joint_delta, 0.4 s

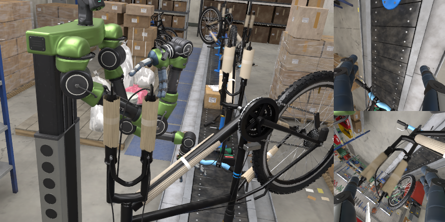R joints -26 53 118 27 107 30, 362 -224 1504, -19 -70 -69, 71 38 -59, 126, tips 0 -75 146, 12 74 147, -12 74 147. L joints 0 10 79 0 -100 0, 569 221 839, 48 0 -88, -88 0 -48, 126, tips 0 75 145, 12 -74 147, -12 -74 147. Torso joints 739. Camera 572 -1315 1855, -11 92 -38, 99 15 8

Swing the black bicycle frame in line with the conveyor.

R433407442607505613500 L500492508500500500500
